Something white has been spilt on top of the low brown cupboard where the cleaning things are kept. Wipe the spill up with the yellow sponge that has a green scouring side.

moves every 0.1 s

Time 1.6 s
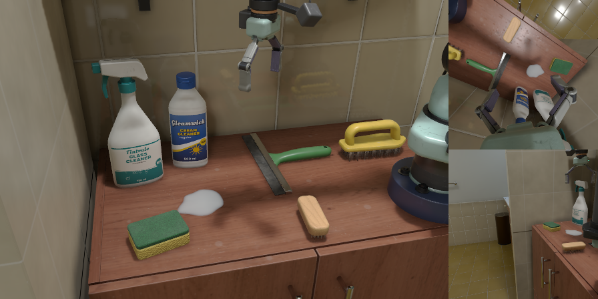C531 R517563408500600500446500416092e580489416

hold
R494506497500496500500
R485516492500490500500
R472530485500481500500
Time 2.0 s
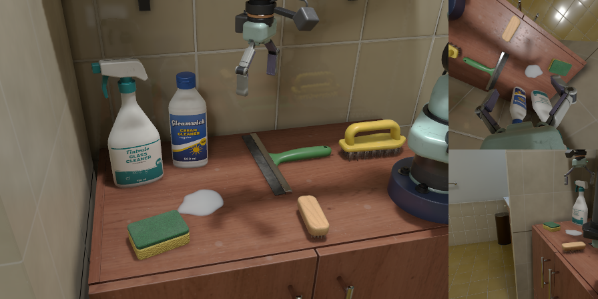C531 R515565407500600500450500413092e579490415

R459544479500472500500
R450554474500466500500
R444560471500462500500
R442562470500461501500
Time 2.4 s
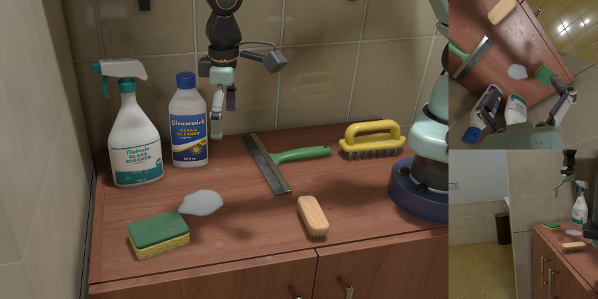C531 R502579401501600500478500402092e563500410

R442563469500460501500
R443564470500460501500
R445565471500460500500
R454561476500464500500
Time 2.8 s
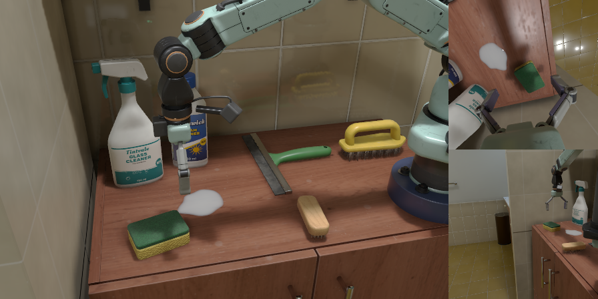C531 R484598392501600500519500402092e545521404

R466553481500471500500
R479538489499480501500
R489522494
hold
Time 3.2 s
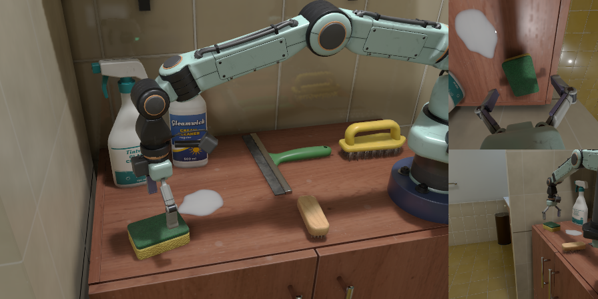C531 R475612387500600500545500411092e538540402

hold
hold
hold
R498513502500499500500
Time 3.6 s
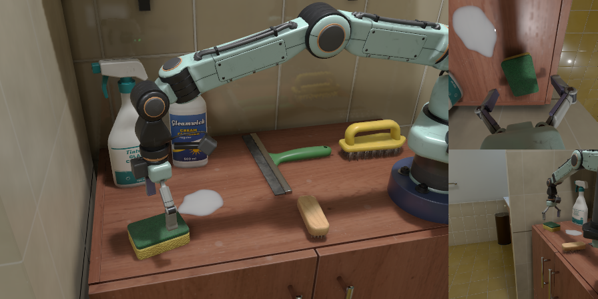C531 R475612387500600500545500411092e538541402

R497525503
R497534503
R498532503500500500460
R499523501500500500460
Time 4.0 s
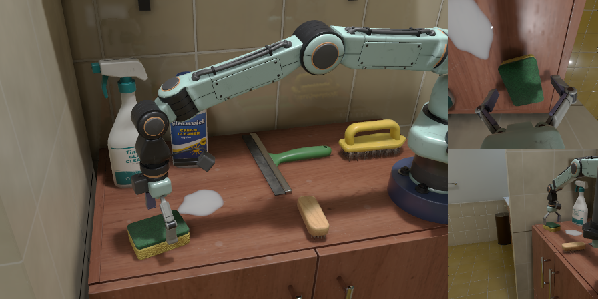C531 R474621388500600500546500411092e536548402

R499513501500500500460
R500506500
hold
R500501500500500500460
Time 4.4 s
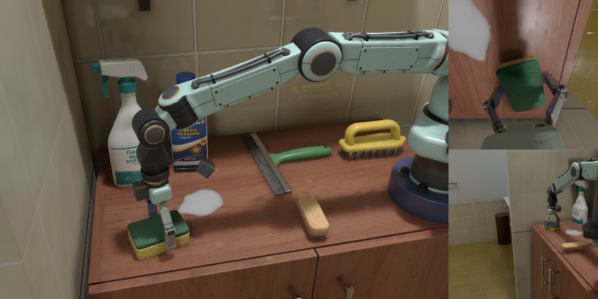C531 R474624388500600500546500411078e536550402

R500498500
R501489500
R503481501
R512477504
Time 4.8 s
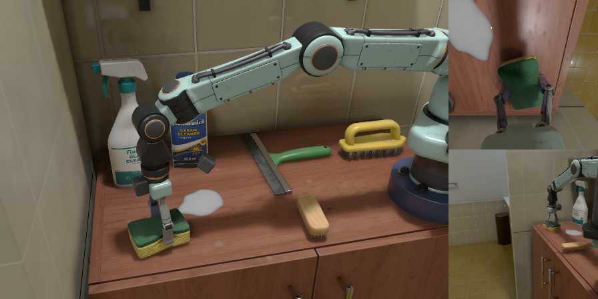C531 R475622388500600500546500411052e536548402

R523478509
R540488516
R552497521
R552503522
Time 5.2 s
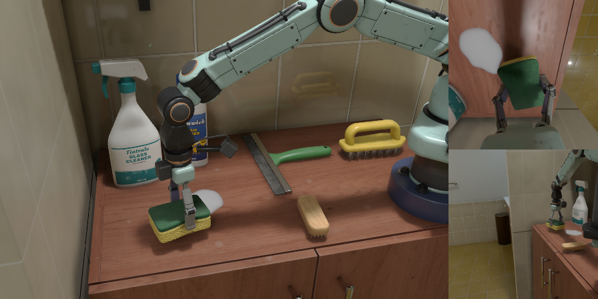C531 R484617391500600500546500411056e541532401

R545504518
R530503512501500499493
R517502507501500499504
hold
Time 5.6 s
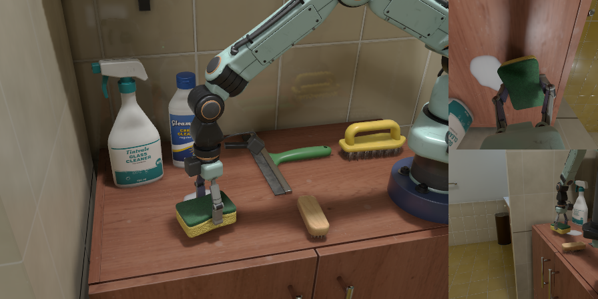C531 R495618396500600500546500411056e545522401

R502500501500500500500
hold
R500500500
hold
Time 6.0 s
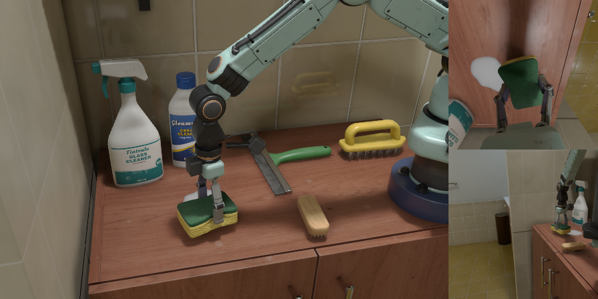C531 R496618396500600500546500411051e545522401

hold
R500510500
R499518501
R496521506
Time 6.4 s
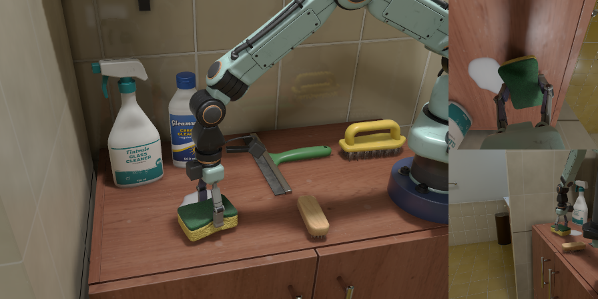C531 R495621396500600500546500411051e545523401

R493517514
R488510523
R484505530
R482503536
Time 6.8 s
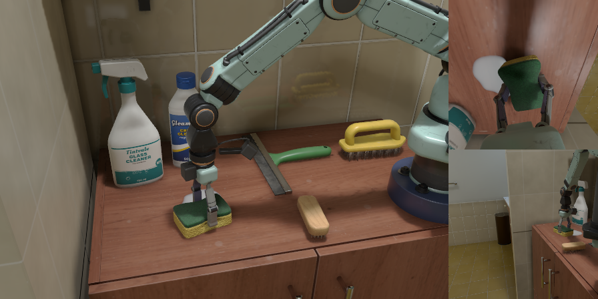C531 R493624401500600500547499412052e542527403

R481502538
R481502539
R482502539
R486502538
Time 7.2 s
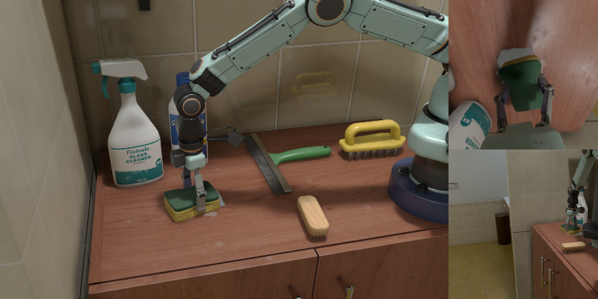C531 R487624412500600500547499411052e539531410

R494501535
R507501528
R519501518
R525502502
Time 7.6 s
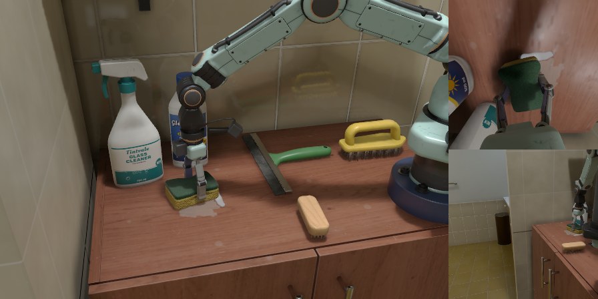C531 R487624421500600500546500411052e539531414

R526502486e509484482
R524502473
R522501466
R521501463
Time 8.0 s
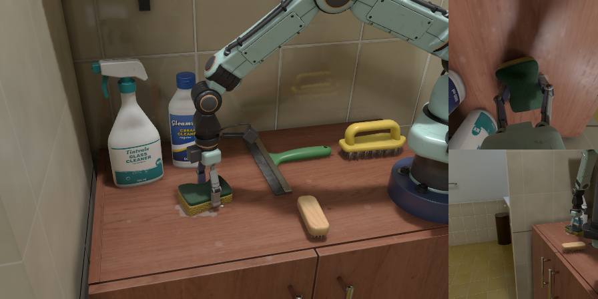C531 R495624415500600500546500411052e542526409

R519499463
R511490468
R499481472
R482476473
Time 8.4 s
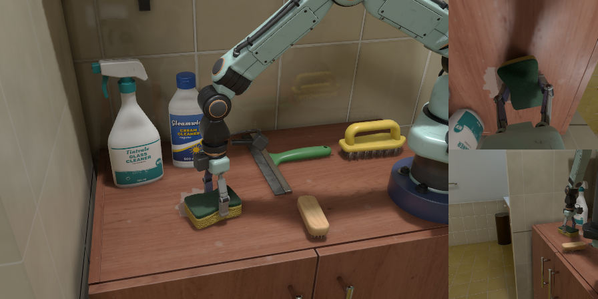C531 R497621405500600500546500411051e544523404

R468478471
R455487466
R447497462
R449503463
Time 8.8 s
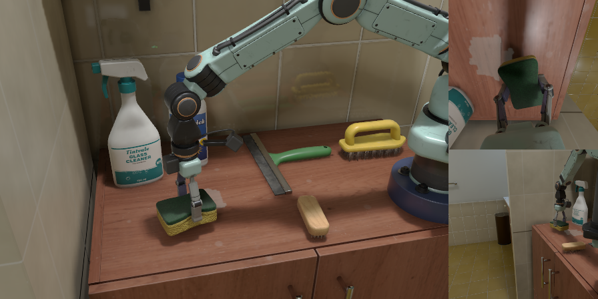C531 R484617395501600500546500411051e542529402

R456505468
R470504478
R482502488
hold
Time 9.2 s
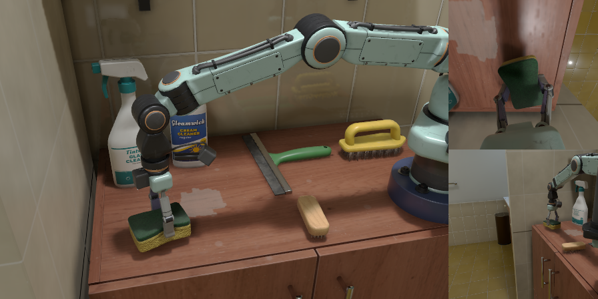C531 R475618388501600500546500411051e537545402

hold
hold
hold
R500508500
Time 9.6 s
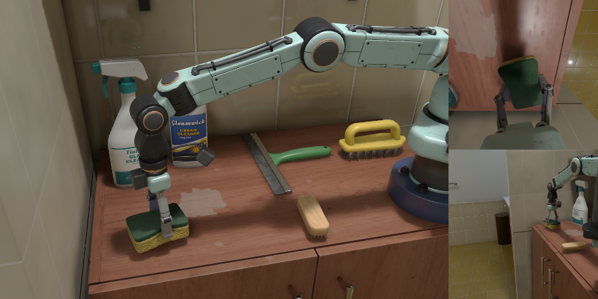C531 R474618388500600500546500411051e537546402

R500515500
R500517500
R500513500500500500532
R500507500
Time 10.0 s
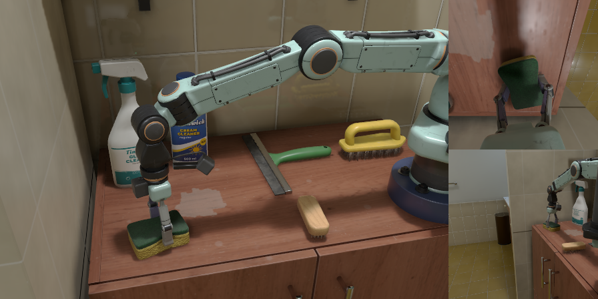C531 R474623388500600500546500411054e536549402

hold
hold
hold
hold
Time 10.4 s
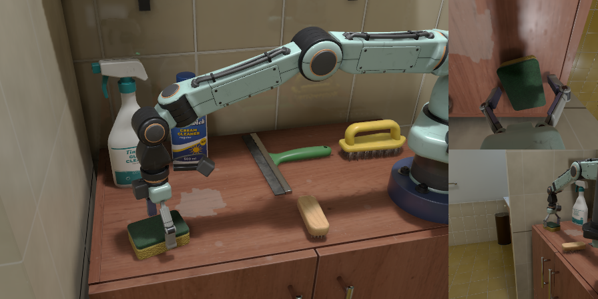C531 R474623388500600500546500411083e536550402

R500498500500500500508
R500486500
R500471500
R500452500
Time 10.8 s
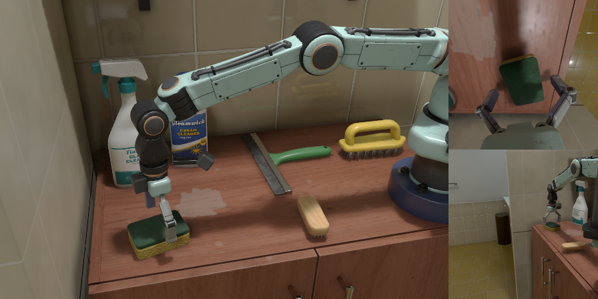C531 R474619388500600500546500411092e536548402

R500440499
R500440500
R501449500
R501466500
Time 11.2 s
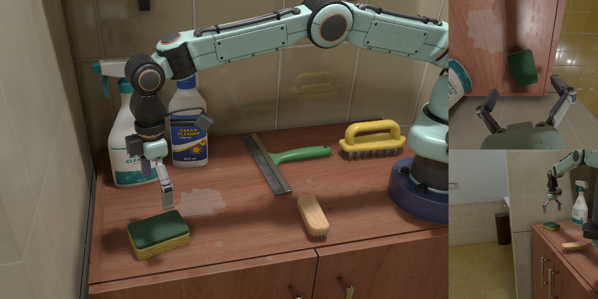C531 R474601388500600500546500411091e538538403

hold
R500493500
hold
hold
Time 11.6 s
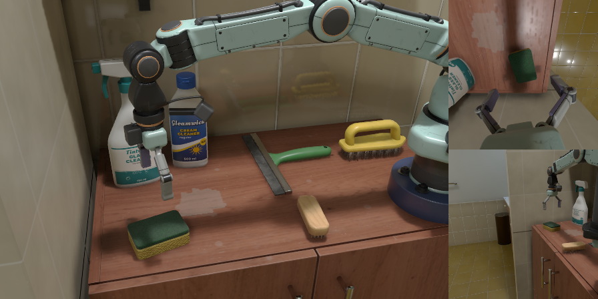C531 R474598388500600500546500411091e539536403

hold
hold
hold
hold
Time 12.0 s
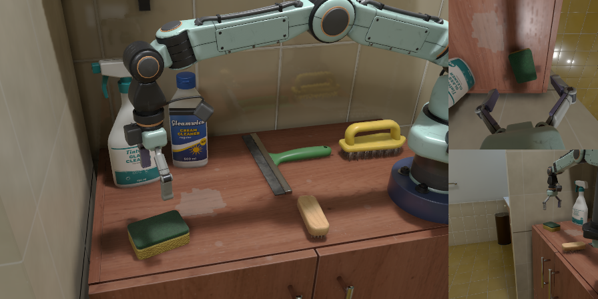C531 R474598388500600500546500411091e539536403

hold
hold
hold
hold
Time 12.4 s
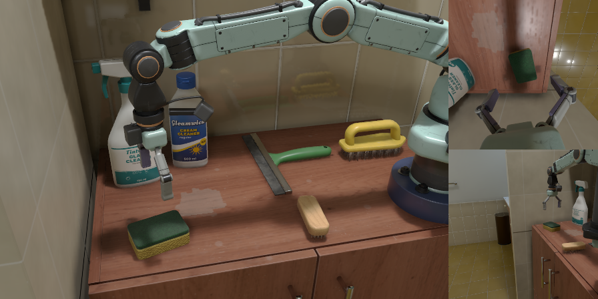C531 R474598388500600500546500411091e539536403

hold
hold
hold
hold
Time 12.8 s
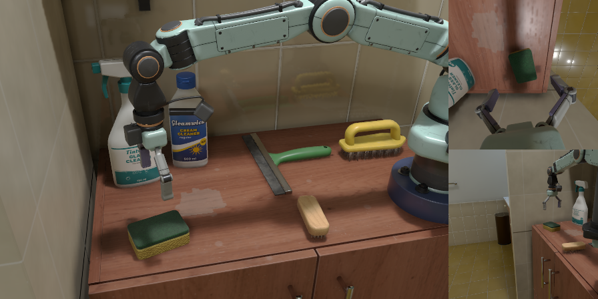C531 R474598388500600500546500411091e539536403

done
